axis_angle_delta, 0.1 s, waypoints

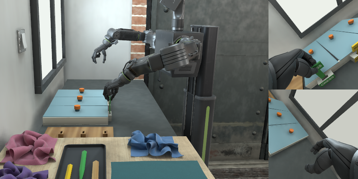R 410 -399 203, 0 1 -100, 99 10 0, 39, tips 13 13 104, 20 65 105, 6 66 105, -9 34 55, -18 33 50. L 439 129 107, 9 -16 -98, -98 17 -12, 0, tips 13 -34 104, 20 -47 105, 6 -46 105, -8 -36 47, -18 -35 43. Base. Camera 695 1467 501, -26 -93 -25, -96 26 3

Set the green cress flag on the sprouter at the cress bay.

right position: 0.0 0.0 0.0; rotation: -0.37 0.16 0.92 0.4; gripper: 3.9; thumb: 0.0 0.0 0.0; index: 0.0 -0.1 0.0; ring: 0.0 0.0 0.0; little: 0.0 0.0 0.0
left position: -0.1 -0.1 -0.2; rotation: -0.39 0.44 -0.80 0.1; gripper: 0.0; thumb: 0.3 -2.1 -1.0; index: -0.2 1.0 -0.4; middle: -0.1 1.0 -0.5; ring: 0.0 0.1 0.0; little: 0.1 0.1 0.1
base: 0.0 0.0 0.0
